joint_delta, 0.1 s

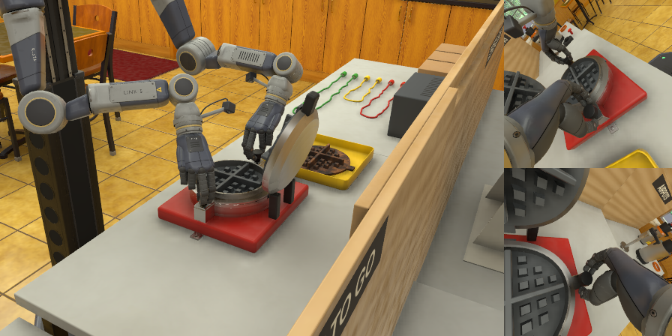R joints 21 25 -65 81 -14 -89 85, 496 -125 901, 0 0 -100, 74 -67 -1, 33, tips 14 24 124, 23 71 125, 6 72 125, -10 43 56, -22 42 51. L joints 13 33 -17 58 46 -92 -94, 498 131 900, 0 0 -100, 10 99 0, 35, tips 16 -22 124, 23 -73 126, 6 -72 125, -10 -42 57, -22 -41 53. Torso joints 734. Base. Camera 1051 -922 1484, -42 78 -47, 87 49 3

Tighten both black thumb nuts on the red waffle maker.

R700453389575543681200503t501498500i500500501m500500500r500499506l500498504 L504392538645439612727501t500500500i500500500m500501500r500502504l501501505 B500500500
